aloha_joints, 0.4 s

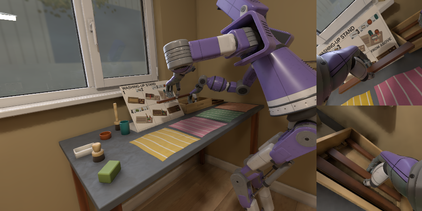R joints 55 19 -30 94 15 -80 32, 569 -125 41, -6 3 -100, 100 -1 -6, 28, tips 15 25 125, 21 68 125, 4 68 125, -13 69 122. L joints 95 73 -78 135 45 -71 67, 446 229 172, 0 0 -100, -100 0 0, 19, tips 15 -29 124, 21 -63 125, 4 -63 125, -13 -63 122. Torso joints 420. Base. Camera -208 930 329, 74 -64 -21, -66 -74 -8
[1.650, 1.275, -1.358, 2.353, 0.791, -1.246, 1.178, 0.20, 0.015, -0.029, 0.124, 0.021, -0.063, 0.125, 0.004, -0.063, 0.125, -0.013, -0.063, 0.122, 0.965, 0.334, -0.532, 1.647, 0.259, -1.393, 0.555, 0.29, 0.015, 0.025, 0.125, 0.021, 0.068, 0.125, 0.004, 0.068, 0.125, -0.013, 0.069, 0.122, 0.420, 0.000, 0.000, 0.000]

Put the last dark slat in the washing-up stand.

[1.650, 1.275, -1.358, 2.353, 0.792, -1.246, 1.178, 0.04, 0.015, -0.046, 0.119, 0.021, -0.053, 0.122, 0.005, -0.058, 0.124, -0.012, -0.061, 0.121, 0.971, 0.331, -0.532, 1.642, 0.260, -1.395, 0.553, 0.29, 0.015, 0.025, 0.125, 0.021, 0.067, 0.125, 0.004, 0.068, 0.125, -0.013, 0.068, 0.122, 0.420, 0.000, 0.000, 0.000]
